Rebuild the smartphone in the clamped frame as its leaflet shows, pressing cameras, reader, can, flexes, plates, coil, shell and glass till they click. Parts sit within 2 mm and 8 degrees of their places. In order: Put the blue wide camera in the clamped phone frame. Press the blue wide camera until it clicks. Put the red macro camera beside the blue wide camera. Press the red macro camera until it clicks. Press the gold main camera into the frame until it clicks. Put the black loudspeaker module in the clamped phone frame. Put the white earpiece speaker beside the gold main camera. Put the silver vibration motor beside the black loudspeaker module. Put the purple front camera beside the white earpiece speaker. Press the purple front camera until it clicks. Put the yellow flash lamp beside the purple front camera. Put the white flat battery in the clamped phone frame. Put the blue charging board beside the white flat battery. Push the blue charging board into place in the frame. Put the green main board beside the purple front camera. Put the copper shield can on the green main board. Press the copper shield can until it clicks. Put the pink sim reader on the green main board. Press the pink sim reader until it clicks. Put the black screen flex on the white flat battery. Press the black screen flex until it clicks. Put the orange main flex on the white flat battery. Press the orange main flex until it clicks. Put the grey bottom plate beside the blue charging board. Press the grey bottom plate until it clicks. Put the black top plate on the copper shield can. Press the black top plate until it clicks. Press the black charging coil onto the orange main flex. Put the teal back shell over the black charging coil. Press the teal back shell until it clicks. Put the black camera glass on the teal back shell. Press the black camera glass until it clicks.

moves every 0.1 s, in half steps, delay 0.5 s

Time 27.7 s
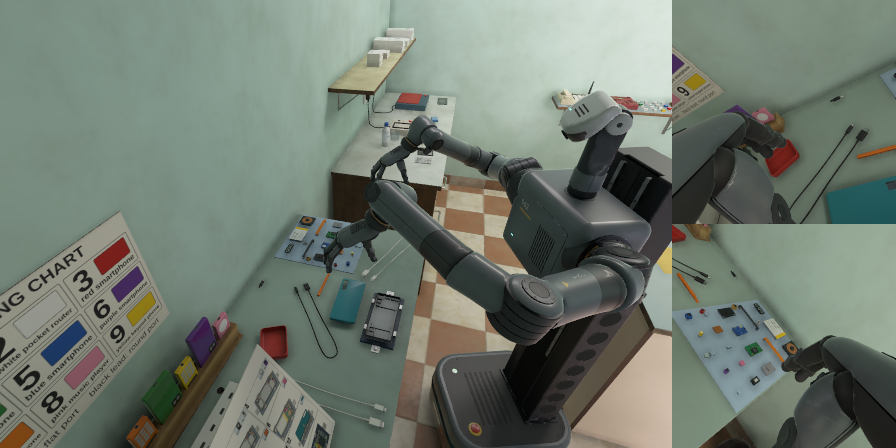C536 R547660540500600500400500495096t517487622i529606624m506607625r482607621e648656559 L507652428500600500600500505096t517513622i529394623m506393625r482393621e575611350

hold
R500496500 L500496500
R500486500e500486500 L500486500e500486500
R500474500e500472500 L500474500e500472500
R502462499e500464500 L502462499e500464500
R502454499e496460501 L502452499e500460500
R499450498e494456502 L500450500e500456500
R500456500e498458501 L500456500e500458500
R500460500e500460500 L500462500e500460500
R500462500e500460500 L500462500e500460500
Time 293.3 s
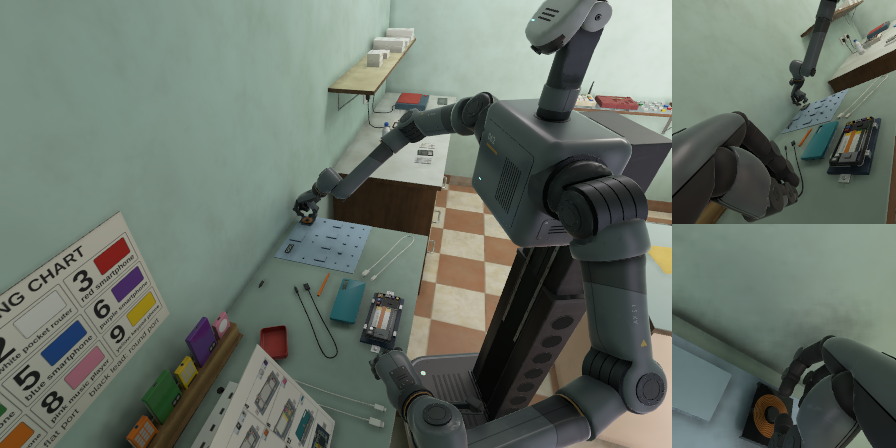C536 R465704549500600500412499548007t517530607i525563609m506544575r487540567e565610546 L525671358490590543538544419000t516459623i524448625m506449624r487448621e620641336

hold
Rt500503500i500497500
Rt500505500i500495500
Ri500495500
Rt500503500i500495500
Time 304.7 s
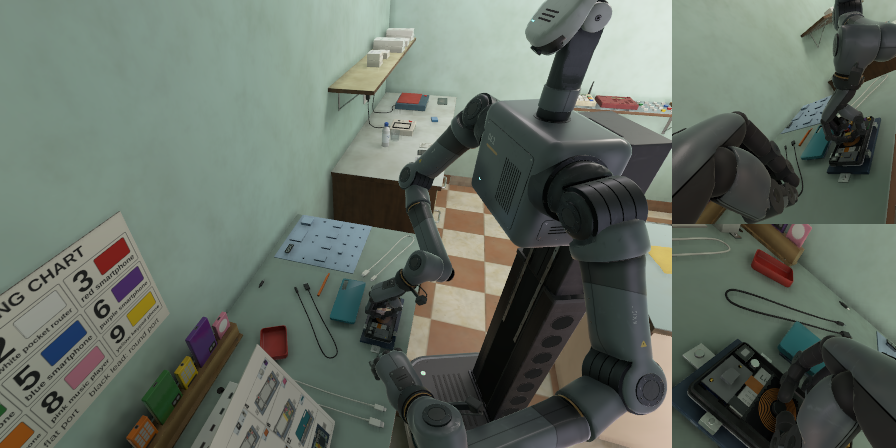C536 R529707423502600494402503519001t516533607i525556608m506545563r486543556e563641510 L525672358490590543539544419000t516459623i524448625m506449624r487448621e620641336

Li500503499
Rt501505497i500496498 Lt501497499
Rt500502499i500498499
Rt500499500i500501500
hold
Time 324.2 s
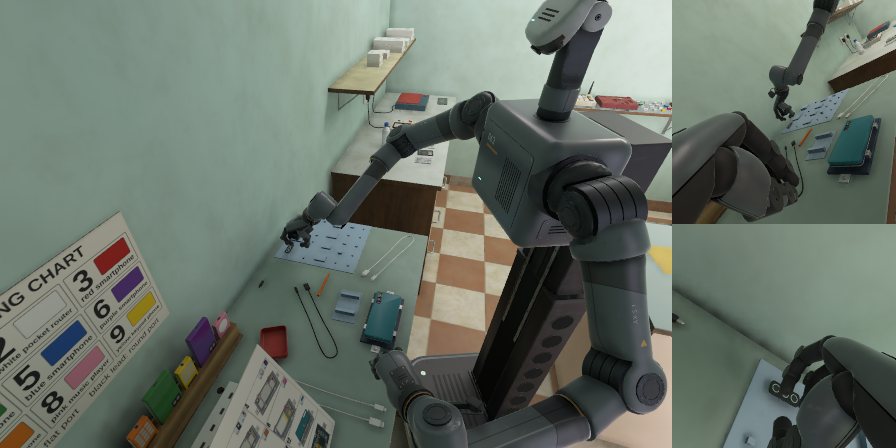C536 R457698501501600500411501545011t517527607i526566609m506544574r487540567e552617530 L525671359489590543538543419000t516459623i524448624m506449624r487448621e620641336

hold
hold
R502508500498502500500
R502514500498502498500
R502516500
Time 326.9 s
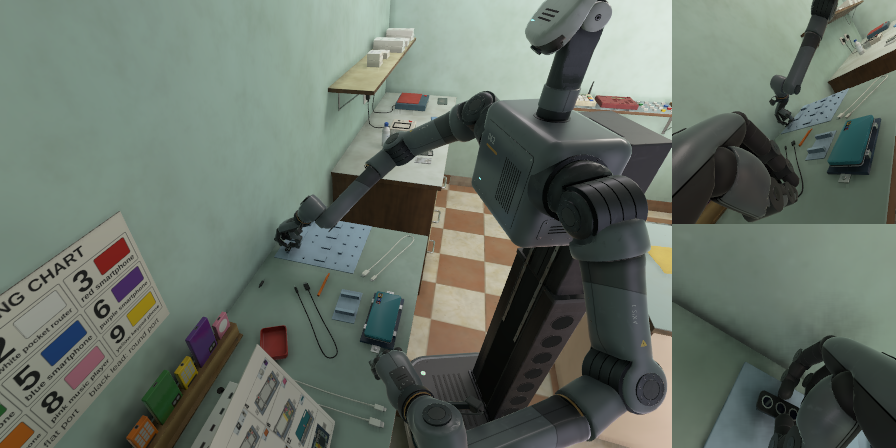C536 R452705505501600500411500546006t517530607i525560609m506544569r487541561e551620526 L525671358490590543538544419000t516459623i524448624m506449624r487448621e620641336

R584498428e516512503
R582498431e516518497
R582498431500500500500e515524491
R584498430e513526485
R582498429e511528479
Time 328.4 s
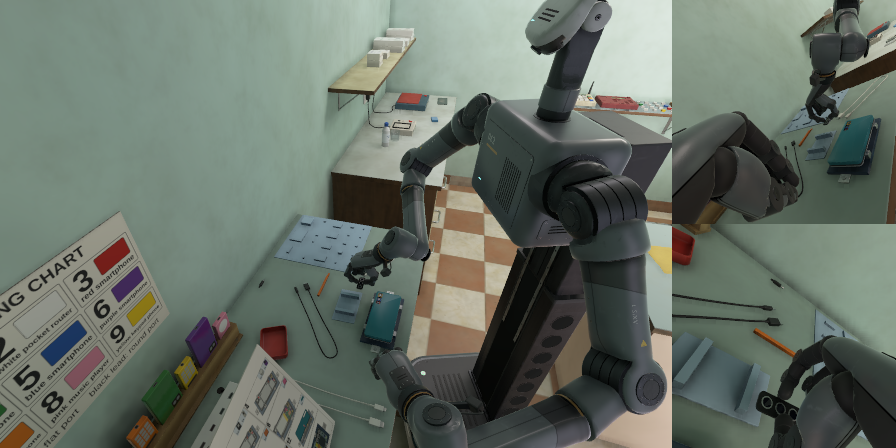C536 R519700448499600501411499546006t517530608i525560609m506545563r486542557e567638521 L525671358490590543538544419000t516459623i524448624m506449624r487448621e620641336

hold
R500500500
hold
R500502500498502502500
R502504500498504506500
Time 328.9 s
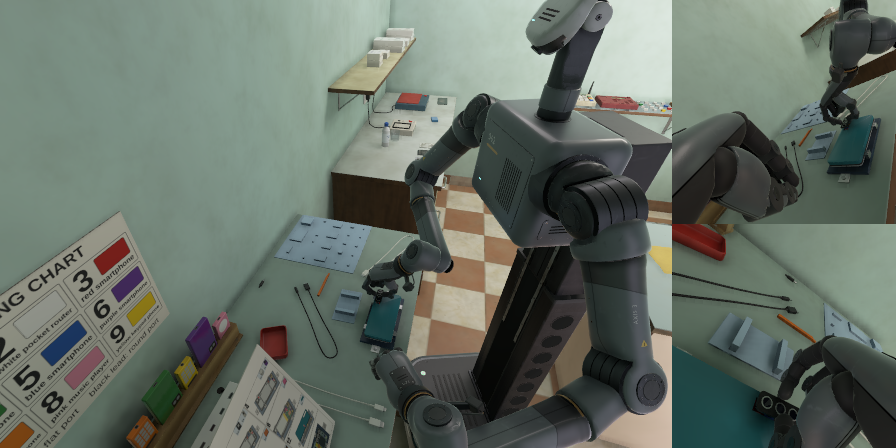C536 R529703440500600501411499546006t517530608i525560609m506545563r486542557e569641516 L525671358490590543538544419000t516459623i524448624m506449624r487448621e620641336

R502506500498504506500
hold
hold
R500502500
R500504500
hold
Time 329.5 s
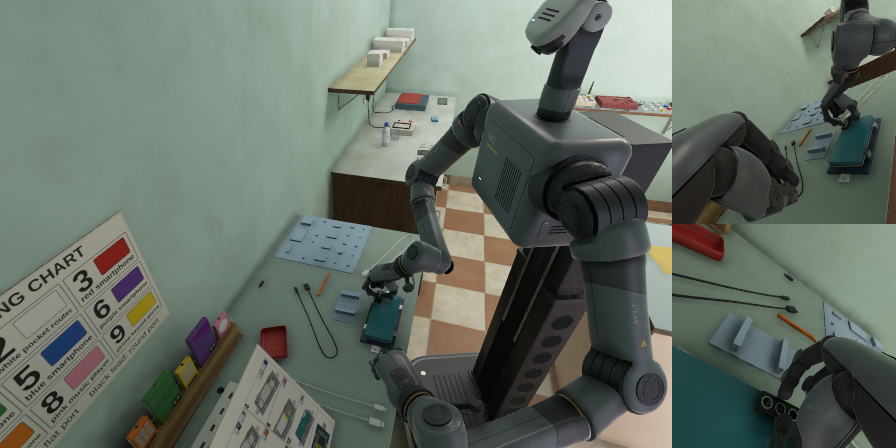C536 R529704440497600501412497547006t517530608i525560609m506545563r486542557e570642515 L525671358490590543538544419000t516459623i524448624m506449624r487448621e620641336

hold
Ri500493496
hold
hold
Rt501503499i500496498
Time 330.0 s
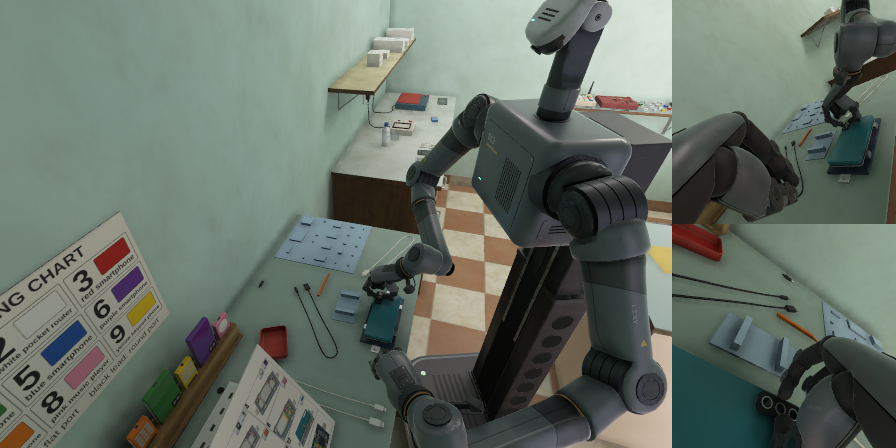C536 R529704440496600500412497548006t517530608i525560610m506545563r486542557e570642515 L525671358490590543538544419000t516459623i524448624m506449624r487448621e620641336

Rt500501500i500500501
Rt500499500i500501500
Rt500498500i500502500
Rt500497500i500503500
Rt500499500i500503500m500499504r500499504
Ri500502499m500500506r500499505
Rm500500506r500499505
R500496500m500500506r500499505
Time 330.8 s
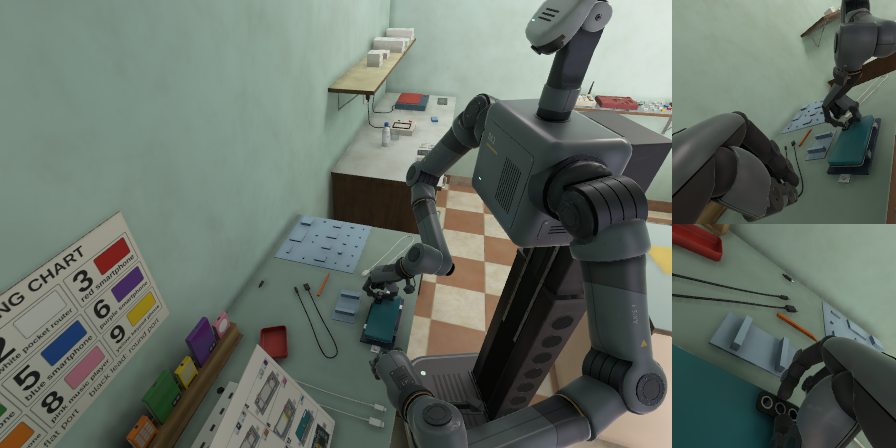C536 R529704440497600500412497548006t517530608i525561610m506545563r486542557e570642515 L525671358490590543538544419000t516459623i524448624m506449624r487448621e620641336

R500490500m500499505r500499505
R500490502m500499504
R500494502
R500498500m500500501
hold
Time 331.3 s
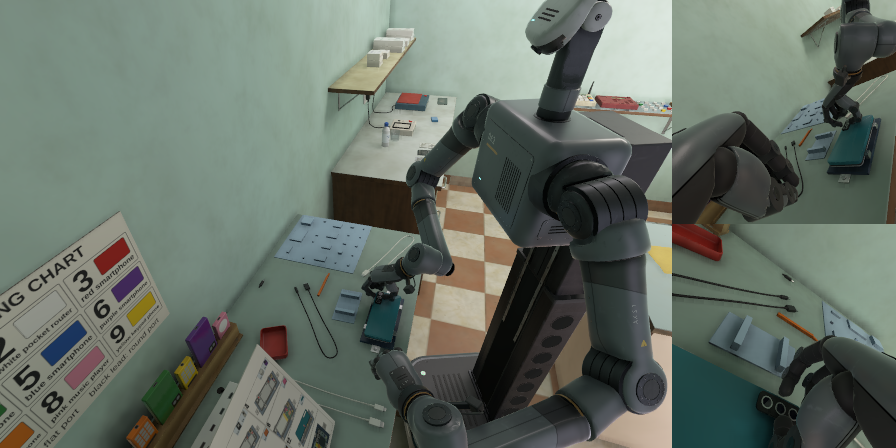C536 R529704440496600500412497548009t517528608i526564609m506544571r487541563e570642515 L525671358490590543538544419000t516459623i524448624m506449624r487448621e620641336

hold
R500500498500498498500t500505500i499495500
R500500498500498494500e490496499
Ri499495500
R500500500i499495500
R500504500t500502500i499495500
R500506500t500502500i499495500
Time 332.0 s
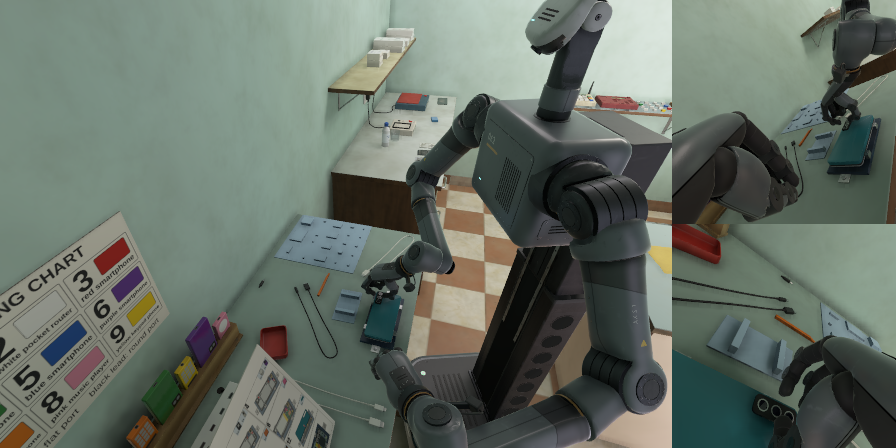C536 R529703440497600500412497548009t517528608i526564609m506544575r487540567e570642515 L525671358490590543538544419000t516459623i524448624m506449624r487448621e620641336

R502512500t500503500i499495500
R502518500t500504500
R500524500
R500528502t500503501
R500528504
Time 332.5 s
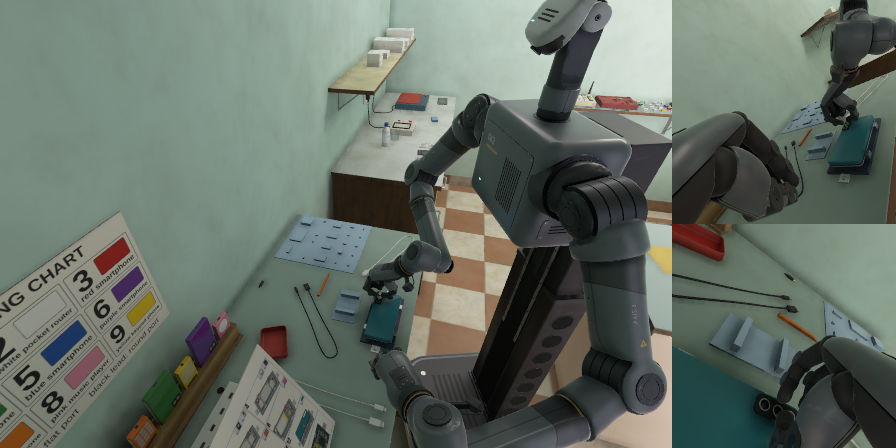C536 R529703440499600500412499547000t517534608i525555609m506544575r487540567e569641515 L525671358490590543538544419000t516459623i524448624m506449624r487448621e620641336

R500524504
R500510504
R500494504
R500484504t501502501
R500482502t501500500i500499500
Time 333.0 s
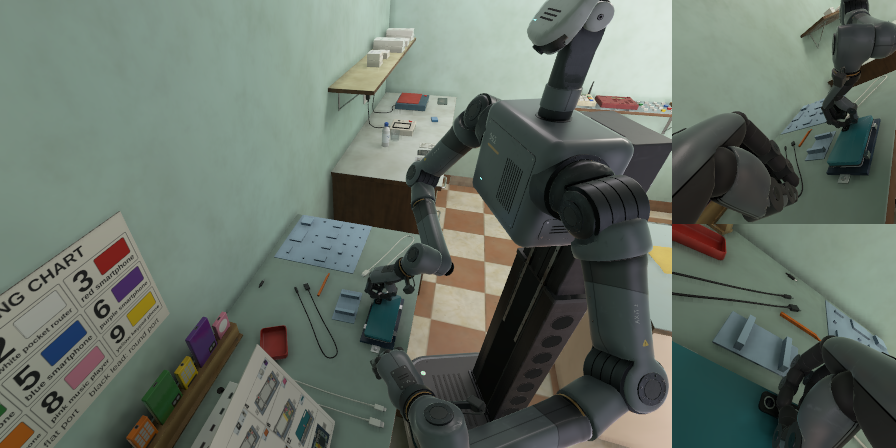C536 R529705439498600499412499547000t516539606i524550607m506544575r487540567e569642515 L526671359489590543538544419000t516459623i524448624m506449624r487448621e620641336

R502488502t501503499i500496498m500500499r500500499
Rt501505497i499494496m500500497r500500497
Rt501506497i499494496
Rm500500497r500500497
R500498500m500500497r500500498
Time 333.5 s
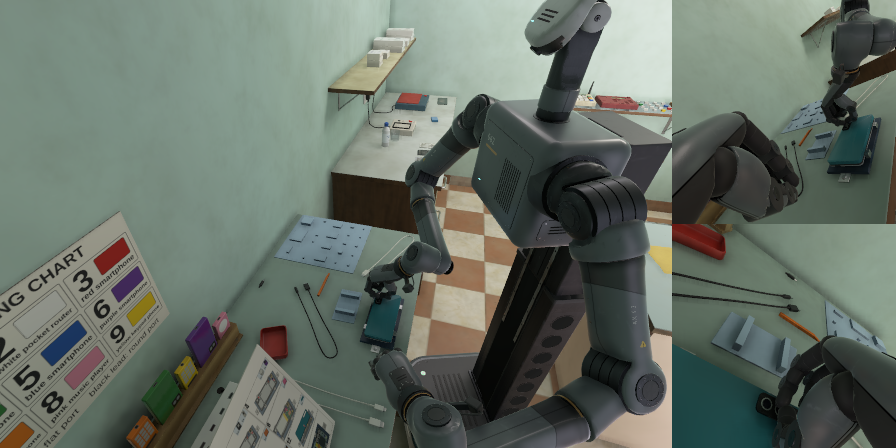C536 R528703440499600500412499547000t517539608i524551609m506544575r487540567e569642515 L525672358490590543539544419000t516459623i524448624m506449624r487448621e620641336

R500490500t501498500i500503500m500500499r500500499e492494501
R500478500t501486501i502517501m500500503r500500502
R502460504t501479500i502525501m500500505r500500504
R507448514t500482500i502522501
R516442529t500488501i501512500
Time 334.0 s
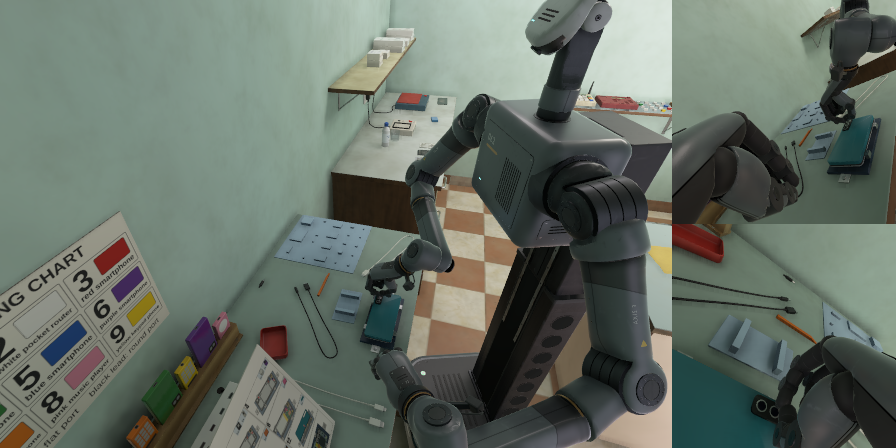C536 R529702440499600500412499547000t516540607i524549608m506544571r487540563e569642516 L525671358490590543538544419000t516459623i524448624m506449624r487448621e620641336

R527440544t500494500r500500501e509480546
R532442554t500497500
R534448558
R531456552
R527464542
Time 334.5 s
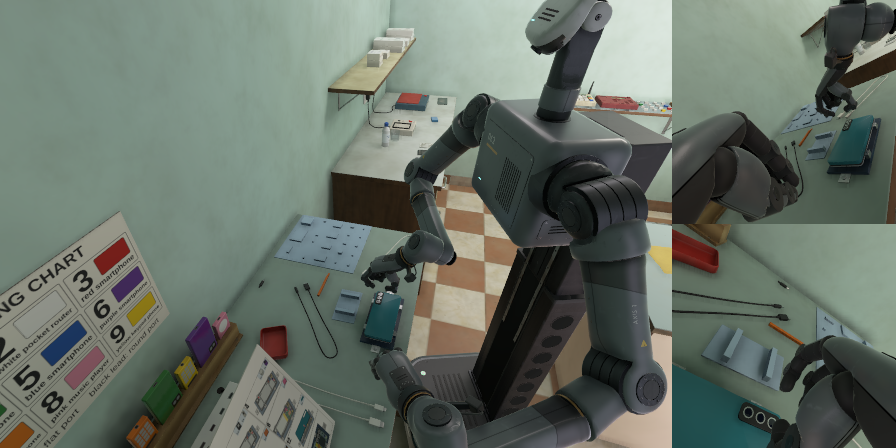C536 R530692442499600500412499547022t517520607i526575610m506544575r487540566e569639520 L525672358490590543538544419000t516459623i524448624m506449624r487448621e620641336

R518474531
R511484519
R505492508
R500498502
hold
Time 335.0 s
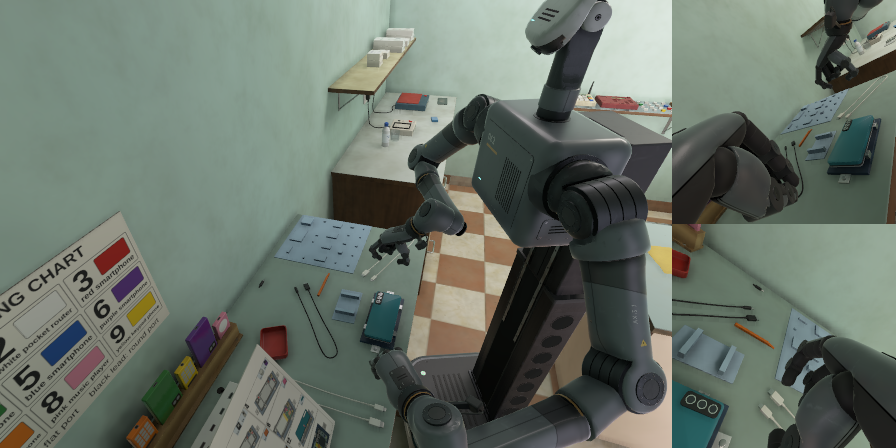C536 R538678455499600499412499547028t517516608i527577609m506544575r487540567e574634532 L525671359490590543538544419000t516459623i524448624m506449624r487448621e620641336

hold
hold
hold
hold
hold
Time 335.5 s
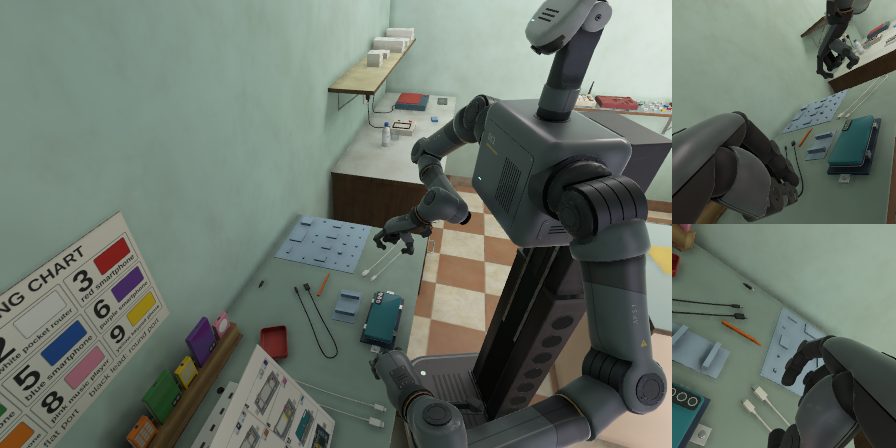C536 R540674460499600500412499547028t517516608i527577609m506544575r487540567e577631537 L525671358490590543538544419000t516459623i524448624m506449624r487448621e620641336

hold
hold
hold
hold
hold
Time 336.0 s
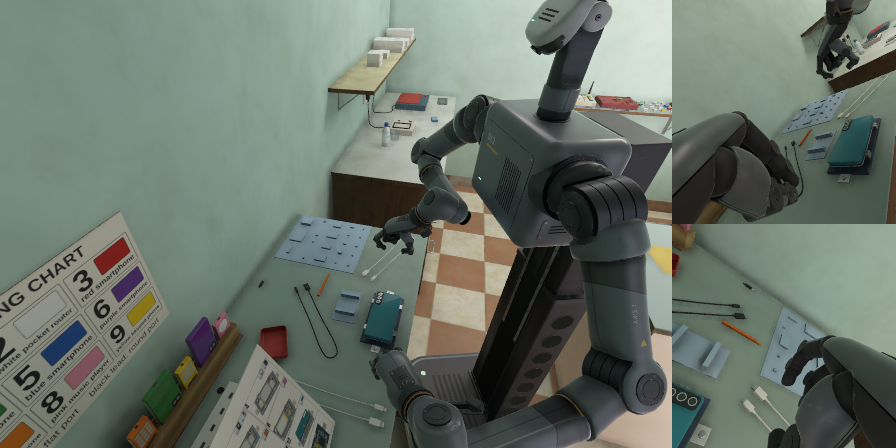C536 R540674460499600500412499547028t517516608i527577609m506544575r487540567e577631537 L525671358490590543538544419000t516459623i524448624m506449624r487448621e620641336

hold
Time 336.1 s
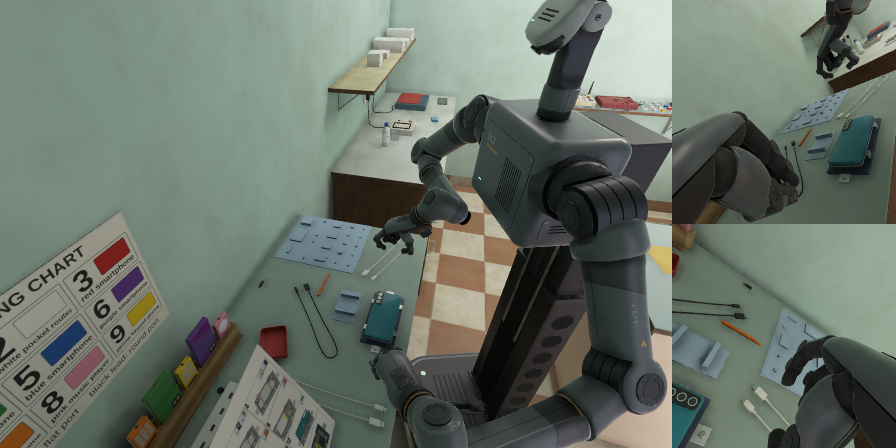C536 R540674460499600500412499547028t517516608i527577609m506544575r487540567e577631537 L525671358490590543538544419000t516459623i524448624m506449624r487448621e620641336

Li500502500
Lt501498499
hold
Li500503499
hold
Lt500497499
hold
hold
hold
hold
hold
hold
hold
hold
hold
hold
hold
hold
hold
hold
Lt501496500i500503499
hold
Lt501496499
Lt501497499i500502499
Lt500498499
hold
Lt501497499
Lt501497499
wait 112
done
